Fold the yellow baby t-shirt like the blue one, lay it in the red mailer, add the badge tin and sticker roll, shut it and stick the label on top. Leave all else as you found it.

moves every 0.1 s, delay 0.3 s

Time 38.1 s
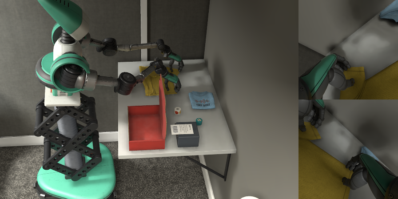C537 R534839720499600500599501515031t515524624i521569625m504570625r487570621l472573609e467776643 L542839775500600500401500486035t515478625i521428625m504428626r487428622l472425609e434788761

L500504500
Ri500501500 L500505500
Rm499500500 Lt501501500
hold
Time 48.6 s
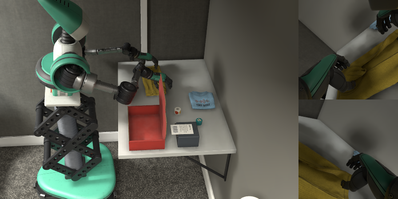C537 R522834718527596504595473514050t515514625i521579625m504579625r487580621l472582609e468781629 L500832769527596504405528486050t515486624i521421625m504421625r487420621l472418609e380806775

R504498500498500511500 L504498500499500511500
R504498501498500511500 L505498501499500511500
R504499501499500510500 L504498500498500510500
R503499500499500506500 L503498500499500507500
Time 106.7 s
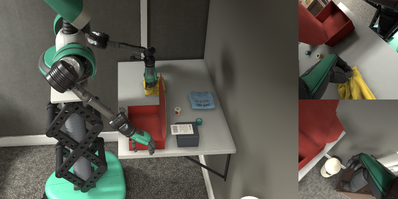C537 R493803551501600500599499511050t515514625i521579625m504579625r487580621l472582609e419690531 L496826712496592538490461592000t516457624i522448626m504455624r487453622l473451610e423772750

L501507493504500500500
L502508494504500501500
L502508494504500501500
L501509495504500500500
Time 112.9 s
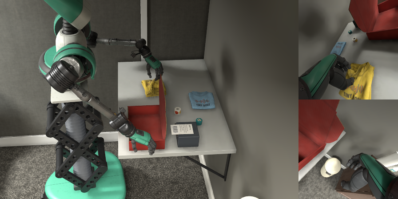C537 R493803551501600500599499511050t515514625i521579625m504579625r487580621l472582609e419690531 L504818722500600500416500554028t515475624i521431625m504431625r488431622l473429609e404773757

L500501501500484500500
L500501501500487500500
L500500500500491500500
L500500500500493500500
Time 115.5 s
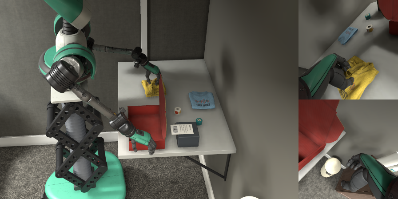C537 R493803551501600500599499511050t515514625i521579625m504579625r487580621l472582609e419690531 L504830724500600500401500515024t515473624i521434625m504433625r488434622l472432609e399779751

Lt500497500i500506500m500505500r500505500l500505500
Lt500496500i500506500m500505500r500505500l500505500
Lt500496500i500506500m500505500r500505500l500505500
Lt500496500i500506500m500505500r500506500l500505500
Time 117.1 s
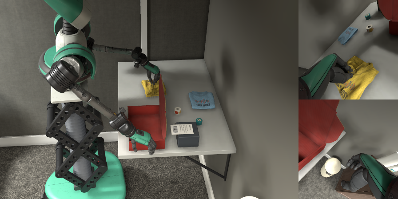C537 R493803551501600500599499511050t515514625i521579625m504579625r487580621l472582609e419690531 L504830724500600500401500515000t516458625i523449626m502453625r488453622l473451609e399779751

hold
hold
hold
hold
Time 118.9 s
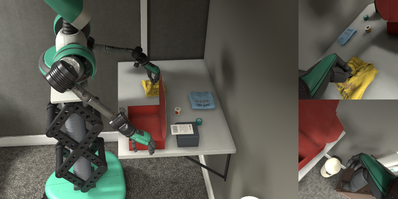C537 R493803551501600500599499511050t515514625i521579625m504579625r487580621l472582609e419690531 L505829724500600500402500521000t513452623i522451625m505452626r488453622l473451609e401778752

L506496498500514500500
L506497497500514500500
L507498497501515501500
L507498496501515502500
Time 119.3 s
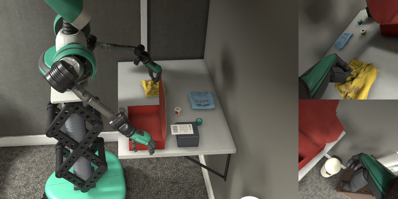C537 R493803551501600500599499511050t515514625i521579625m504579625r487580621l472582609e419690531 L507826723499600501407499537000t513452623i522451625m505451626r488453622l473451609e405776754

L507498496501514502500
L507499495501514502500
L507499496502515502500
L507499495502515502500
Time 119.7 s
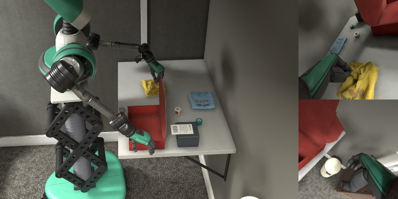C537 R493803551501600500599499511050t515514625i521579625m504579625r487580621l472582609e419690531 L509826722498600502415498553000t513452622i522451625m505451626r488453622l473451609e409775754

L507499495502514502500
L506500495502514502500
L506500495502514502500
L505500495503514502500m501514492
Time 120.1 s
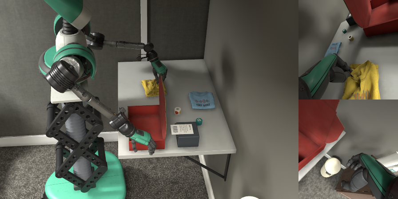C537 R493803551501600500599499511050t515514625i521579625m504579625r487580621l472582609e419690531 L512825720496600505428494569000t513452622i522451625m505451626r488453622l473451609e417774753

L505500494505513502500
L504501494506513502500t508468480
L504503494507513503500
L504504494507513503500
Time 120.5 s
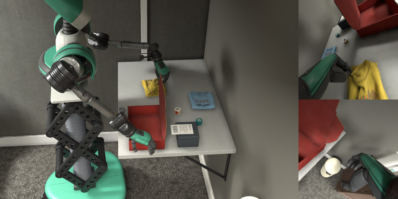C537 R493803551501600500599499511050t515514625i521579625m504579625r487580621l472582609e419690531 L515825718494599509444490582000t512451622i523451625m504450627r488453622l473451609e424772750

L505504494506513503500
L504504494505512502500
L503504495505511502500
L502504495505509502500
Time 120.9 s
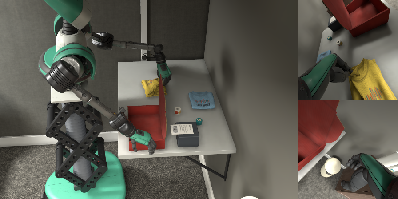C537 R493803551501600500599499511050t515514625i521579625m504579625r487580621l472582609e419690531 L516827716493598519460480589000t512450622i522451625m502450627r488453622l473451609e432770746

L502503496504508501500
L501502496503506501500
L501501498502504501500
hold
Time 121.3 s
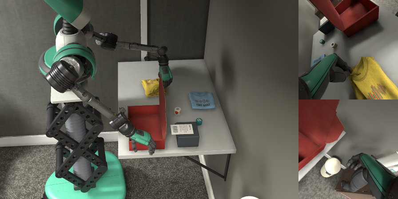C537 R493803551501600500599499511050t515514625i521579625m504579625r487580621l472582609e419690531 L518828714493596528477471593000t512449622i522451625m502450627r488453622l473451609e438768741

hold
hold
hold
hold
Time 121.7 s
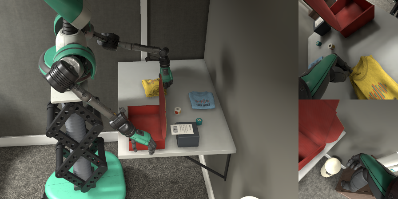C537 R493803551501600500599499511050t515514625i521579625m504579625r487580621l472582609e419690531 L518829714494595530482469593000t512449622i522451625m502450627r488453622l473451609e440768740

hold
L501501497502500500500
L503503494504500500500
L505505491506499501500
L505506491506499501500
L504506491507499501500
L503507492507500501500
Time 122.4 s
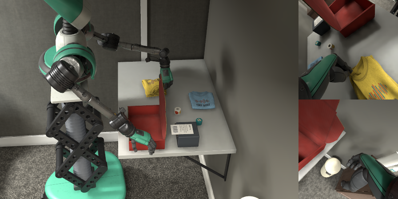C537 R493803552501600500599499511050t515514625i521579625m504579625r487580621l472582609e419690531 L519830713494594533482467592000t512449622i522451625m502450627r488453622l473451609e440768739

L502507493507500501500
L501506495506500501500
hold
L500501499
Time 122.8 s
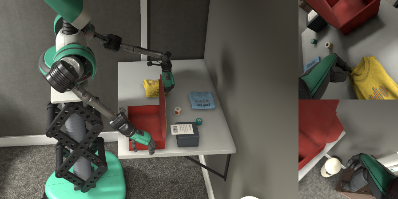C537 R493803551501600500599499511050t515514625i521579625m504579625r487580621l472582609e419690531 L520833709491590542481457588000t512449622i522451625m502450627r488453622l473451609e445767733

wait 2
L500500499t507472482i495521489m503513492r500499500l499499500
L501500497499500500500t505489493i498507496m501502497r499492501l497491502
L501499496498500500500t503518502i499486501m501484500r499476501l498478502
L501499497498500500500t503530504i499472501m501476500r500472500l501472500
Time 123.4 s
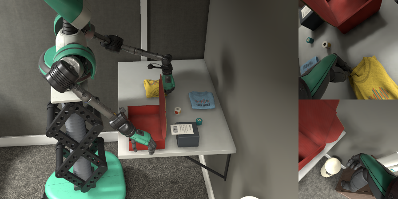C537 R493803551501600500599499511050t515514625i521579625m504579625r487580621l472582609e419690531 L520834708490588546481453586000t512449621i522451625m502450627r488453622l473451609e446767732

L500499498498500500500t504539504i499473501m501476501r501482499
L500499498498500499500i498480499m501486499r501491499
L500499499498500499500t500510500i499493499m501494499r500495499l501496499
L500498499498500500500
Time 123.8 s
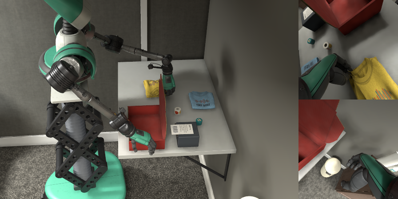C537 R493803551501600500599499511050t515514625i521579625m504579625r487580621l472582609e419690531 L521834707490589544481455587009t513462623i522439626m503436626r487432623l471430611e446767731

L500496499495500500500
L500492499493500499500t500499500i500501500
L499489501492500498500
L499486501492500498500
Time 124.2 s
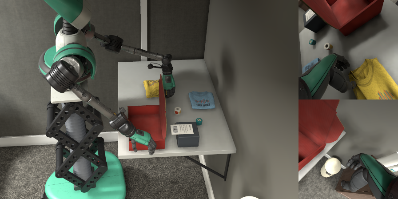C537 R493803551501600500599499511050t515514625i521579625m504579625r487580621l472582609e419690531 L521834706491590542481457588050t515486624i521421625m504422625r487422622l473419610e445767731

L499486501492499498500
L499487501492500499500
L497488505492500499500
L495488509493500499500
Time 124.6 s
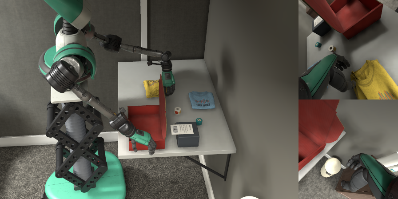C537 R493803551501600500599499511050t515514625i521579625m504579625r487580621l472582609e419690531 L521830706493594532480467592049t515485624i521422625m504422625r487421621l473419609e443768735

L491489516493500499500
L489490522493500499500
L487491527493500498500
L485493529493500499500
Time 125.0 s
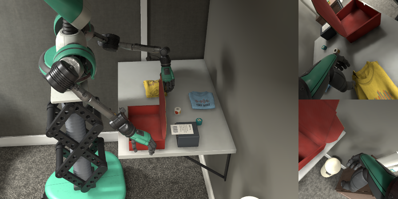C537 R493803551501600500599499511050t515514625i521579625m504579625r487580621l472582609e419690531 L520825707495598522480478595049t515485624i521422625m504422625r487421621l473419609e440768739

L485494529493500499500
L487496527493500499500
L488498523495500499500
L489500521497500500500
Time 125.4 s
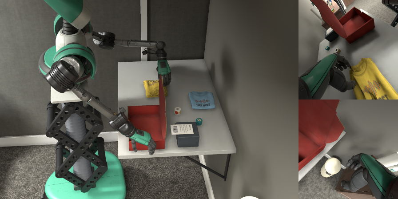C537 R493803551501600500599499511050t515514625i521579625m504579625r487580621l472582609e419690531 L514821718498599511479489597049t515485624i521422625m504422625r487421621l473419609e430769748

L489501520498500500500
L489502520498500500500
L489503519498500500500
L490503519498500500500
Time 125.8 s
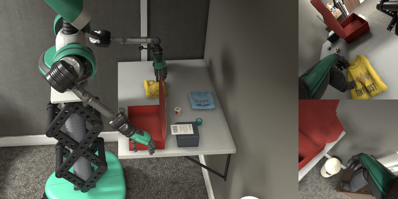C537 R493803551501600500599499511050t515514625i521579625m504579625r487580621l472582609e419690531 L510820726500600504479496598049t515485624i521422625m504422625r487421621l473419609e426769752

L490505519e491496508
L491505517499500500500e491496508
L493504511499500500500e494498505
hold
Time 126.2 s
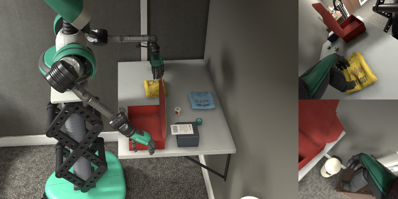C537 R493803551501600500599499511050t515514625i521579625m504579625r487580621l472582609e419690531 L505821734500600501479499598049t515485624i521422625m504422625r487421621l473419609e421768755

hold
hold
hold
hold
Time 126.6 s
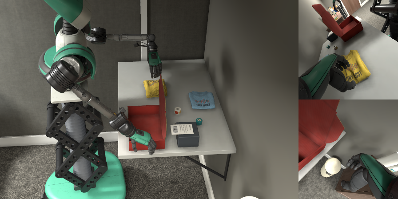C537 R493803552501600500599499511050t515514625i521579625m504579625r487580621l472582609e419690531 L502822739500600500479500598049t515485624i521422625m504422625r487421621l473419609e419767757

L501503500
L501507500
L502512501
L502515501
L502516501
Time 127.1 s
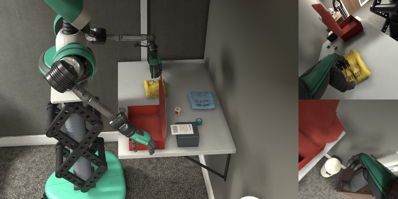C537 R493803551501600500599499511050t515514625i521579625m504579625r487580621l472582609e419690531 L503824739500600500479500598049t515485624i521422625m504422625r487421621l473419609e419768757

L502516501
L502516501500501500500
L502516500
L502513501
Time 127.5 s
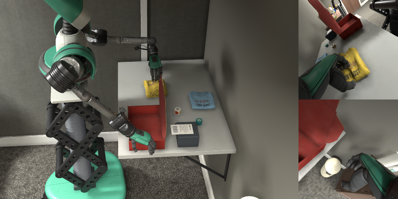C537 R493803551501600500599499511050t515514625i521579625m504579625r487580621l472582609e419690531 L503829739500600500479500598049t515485624i521422625m504422625r487421621l473419609e421769755

L501510501
L500505500
L500502500
hold
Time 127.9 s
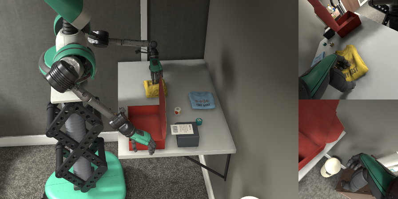C537 R493803551501600500599499511050t515514625i521579625m504579625r487580621l472582609e419690531 L504836740500600500480500598049t515485624i521422625m504422625r487421621l473419609e424770752

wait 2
L500501500
L500502500
L500504500
L500504500
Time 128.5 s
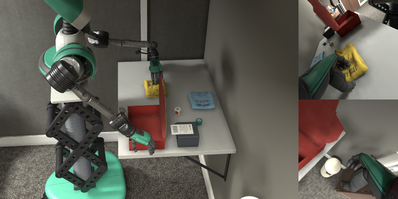C537 R493803551501600500599499511050t515514625i521579625m504579625r487580621l472582609e419690531 L504836740500600500480500598049t515485624i521422625m504422625r487421621l473419609e424770752

L500504500
L500504500
hold
L500503500i501500501
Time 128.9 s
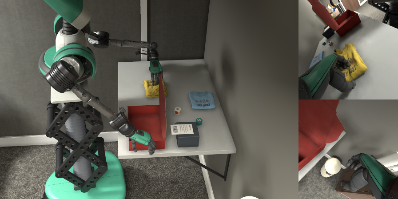C537 R493803551501600500599499511050t515514625i521579625m504579625r487580621l472582609e419690531 L504838740500600500480500598048t515485624i521422625m504422625r487421621l473419609e424771751

hold
Li500499501
L499504500i500499500
hold
Lm501500500
hold
Li500498500r500500501
Lm500499500
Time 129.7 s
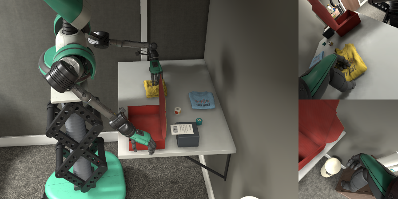C537 R493803551501600500599499511050t515514625i521579625m504579625r487580621l472582609e419690531 L504838739500600499480501598048t515485624i521422625m504422625r487421621l473419609e424771751

Li499498500
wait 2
L500503501t500495500i500504500m500504500r500506500l500504500
hold
L499503502t500495500i500504500m500504500r500506499l500504500
L499504503t500496500i500504500m500504500r500506499l500504500
Lt500496500i500504500m500504500r500506500l500504500
L499503503t500496500i500504500m500504500r500505500l500504500
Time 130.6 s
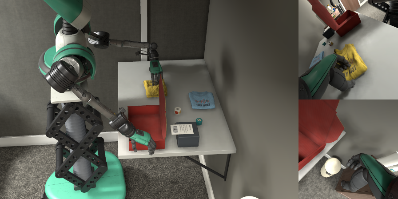C537 R493803551501600500599499511050t515514625i521579625m504579625r487580621l472582609e419690531 L504838739500600499480501598041t515481624i521425625m504425625r487426622l473423609e424771751

L498504504t500496500i500504500m500504500r500505500l500504500
Lt500496500i500504500m500504500r500505500l500504500
L499504503t499495500i500504500m500504500r500505500l500505500
L499504503t499495500m500504501r500505500l500505500
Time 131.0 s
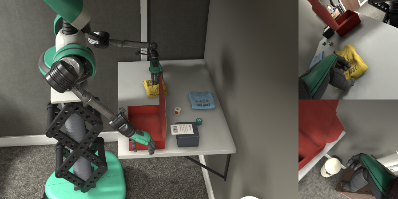C537 R493803551501600500599499511050t515514625i521579625m504579625r487580621l472582609e419690531 L504838740500600499480501598032t516476625i521428625m504430625r487433622l473428609e424771751

L499504503t500495500i500504501m500504501r500506500l500505500
L498504503t500495500i500504500m500505500r500506500l500506500
L498505504t500495500i500505500m500506500r500506500l500506500
L498505504t500494500i500506500m500506500r500506500l500506500
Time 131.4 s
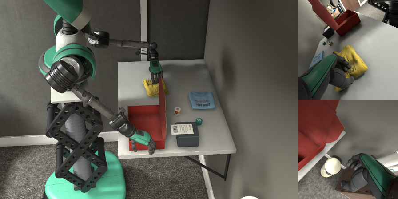C537 R493803551501600500599499511050t515514625i521579625m504579625r487580621l472582609e419690531 L504838741500600499480501598023t515471625i521431625m504435626r487439622l473435609e424770751

Lt500494500m500506500r500506500l500506500
Lt500494500i500506500m499506500r500506500l500506500
L499504502t500494500i500506500m499506500r500506499l500506500
Lt500493499i500506499m500506499r500505499l500506500
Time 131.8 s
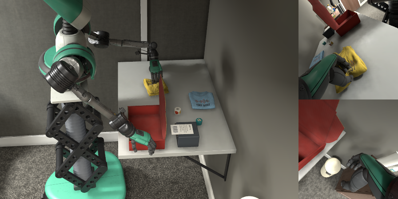C537 R493803551501600500599499511050t515514625i521579625m504579625r487580621l472582609e419690531 L504838741500600499480501598013t515466625i521435626m505441626r487445622l472441610e424770751

Lt500492499i500507499m500507499l500505500
Lt500492499i500504499m500507499
Lt501492497i500504499m500503498r500499500l501499499
Lt503475490i500513496m501508496r501500500l501500500
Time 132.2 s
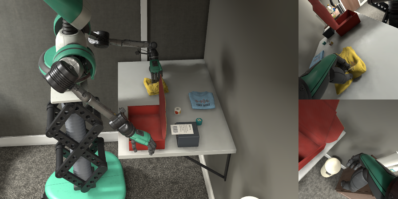C537 R493803551501600500599499511050t515514625i521579625m504579625r487580621l472582609e419690531 L504838742500600499480501598003t515461625i521440626m504447626r487452621l472449610e424770752

Lt505461480i499520491m502512493
Lt505458476i498523490m502514493r500501500
hold
hold
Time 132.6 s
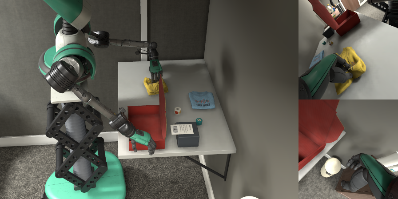C537 R493803551501600500599499511050t515514625i521579625m504579625r487580621l472582609e419690531 L504838742500600499480501598000t516458625i521442626m504448626r488452621l473450610e424770752

Li495521490
hold
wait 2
L499501500499500500500
L499498500
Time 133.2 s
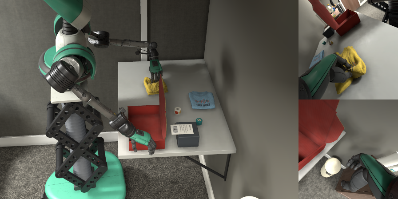C537 R493803551501600500599499511050t515514625i521579625m504579625r487580621l472582609e419690531 L504838742500600500480500598000t515457624i524444625m503448626r487452622l473451610e424770752

L498495499498500500500
L498491498496500500500
L499486498495501499500
L499482497495501499500
L499480496494500499500
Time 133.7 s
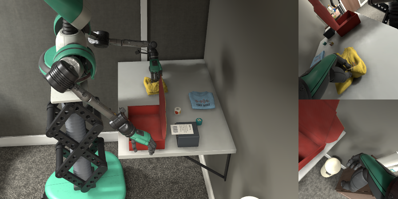C537 R493803551501600500599499511050t515514625i521579625m504579625r487580621l472582609e419690531 L504837742500600498480502598000t515456624i524443625m503448626r487452621l473451610e424770752

L498479494493500499500
L498478493492500499500
L497478492492500499500
L497478492493500499500
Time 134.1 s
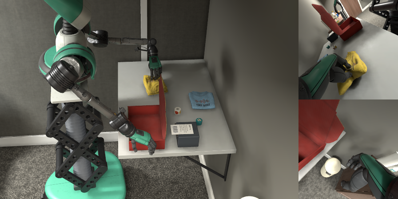C537 R493803551501600500599499511050t515514625i521579625m504579625r487580621l472582609e419690531 L503829740502599489481511598000t515456624i524443626m503448627r487453621l473451610e421770754

L496478490493501499500
L495478489493501499500
L494478488493500499500
L494478487493500499500
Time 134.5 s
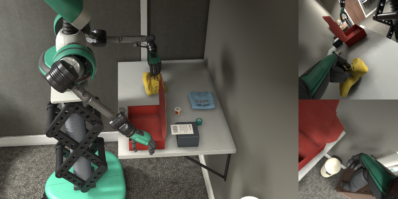C537 R493803551501600500599499511050t515514625i521579625m504579625r487580621l472582609e419690531 L503821737504598480481520596000t515456624i524443626m503448627r487453621l473451610e419770755

L494480486493501499500
L494480485493501499500
L493481485493500499500
L493482485493500499500
